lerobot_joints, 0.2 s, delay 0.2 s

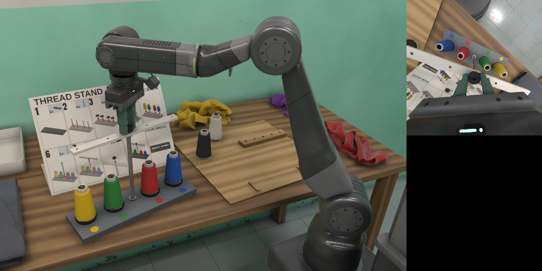R joints -55 35 54 0 90 -168, 438 432 264, 0 0 -100, -68 73 0, 29. Torso joints 357. Base. Camera -488 649 777, 78 -37 -50, -41 -91 3
{"j1.pos": -55.2, "j2.pos": 35.5, "j3.pos": 54.1, "j4.pos": 0.2, "j5.pos": 90.5, "j6.pos": -167.6, "grip.pos": 26, "t1.pos": 356.5, "forward.pos": 0.0, "left.pos": 0.0, "turn_left.pos": 0.0}

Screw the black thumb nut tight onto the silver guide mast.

{"j1.pos": -55.2, "j2.pos": 35.6, "j3.pos": 53.9, "j4.pos": 0.2, "j5.pos": 90.6, "j6.pos": -153.8, "grip.pos": 0, "t1.pos": 356.5, "forward.pos": 0.0, "left.pos": 0.0, "turn_left.pos": 0.0}
